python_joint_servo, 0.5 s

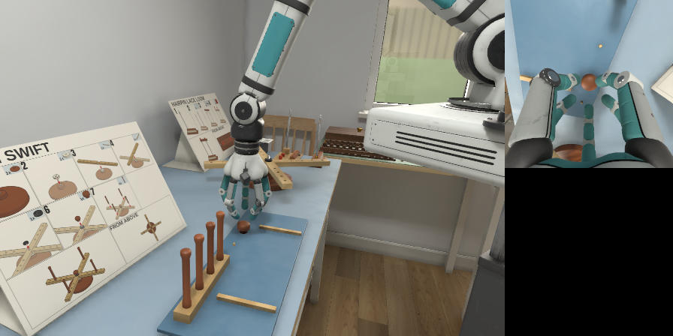R joints -38 45 113 0 22 39, 425 291 70, 0 0 -100, 100 0 0, 47, tips 0 -34 147, 29 -10 147, 18 25 147, -18 25 147, -29 -10 147. Torso joints 774. Camera -209 736 428, 77 -56 -31, -58 -81 4
arm.servo_j([-0.672, 0.784, 1.976, -0.007, 0.376, 0.676])
arm.gripper.move(0.047)
arm.move_thumb(0.000, -0.034, 0.147)
arm.move_index(0.029, -0.010, 0.147)
arm.move_middle(0.018, 0.025, 0.147)
arm.move_ring(-0.018, 0.025, 0.147)
arm.move_little(-0.029, -0.010, 0.147)
torso.move(0.774)

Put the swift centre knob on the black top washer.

arm.servo_j([-0.675, 0.790, 1.974, 0.003, 0.371, 0.670])
arm.gripper.move(0.040)
arm.move_thumb(0.000, -0.033, 0.147)
arm.move_index(0.028, -0.009, 0.147)
arm.move_middle(0.017, 0.024, 0.147)
arm.move_ring(-0.018, 0.023, 0.147)
arm.move_little(-0.028, -0.009, 0.147)
